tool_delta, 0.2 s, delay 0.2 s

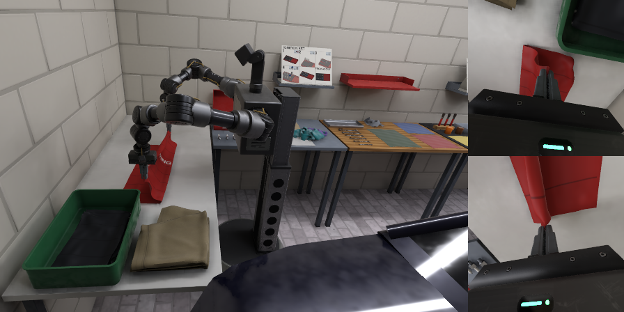R -370 703 1653, 1 100 0, -100 1 -6, 2. L -355 684 1055, 0 100 0, -100 0 -6, 2. Base. Camera 1626, 3 46 89, 100 -7 0

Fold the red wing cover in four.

R499535521499500501498 L500546524500500501498
